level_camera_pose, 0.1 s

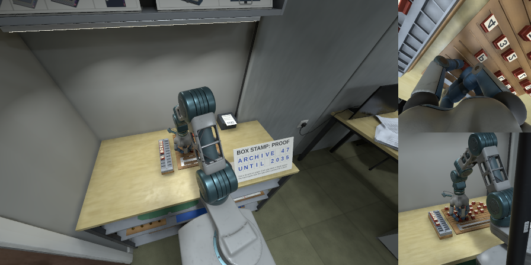R -91 721 551, 0 100 0, 96 0 28, 14, tips 0 -16 157, -23 0 97, 0 17 159, 15 0 129. Base. Camera 753, 0 71 70, 100 0 0
R477680388500600500596500528014t500500500i500500500m500500500r500500500 B500500500

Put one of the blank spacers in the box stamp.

R477680388500600500596500528000t500507497i499500502m500490495r503500497
